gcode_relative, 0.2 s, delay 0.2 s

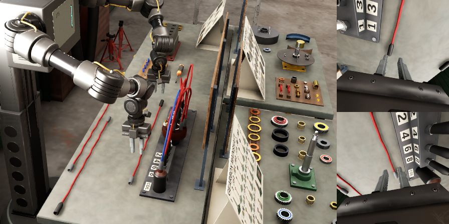R 505 -209 100, 10 -15 -98, 99 -10 11, 26. L 494 295 103, 3 22 -98, -100 -1 -3, 28. Base. Camera 810 -1589 1219, -11 83 -55, 98 18 7

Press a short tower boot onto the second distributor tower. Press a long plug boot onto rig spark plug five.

T1 G91 G1 X-0.8 Y-17.1 Z-9.8 A-1.2 B1.1 C0.8 S26.3
T2 G91 G1 X5.0 Y-1.9 Z-9.8 A0.2 B0.5 C-0.1 S27.9
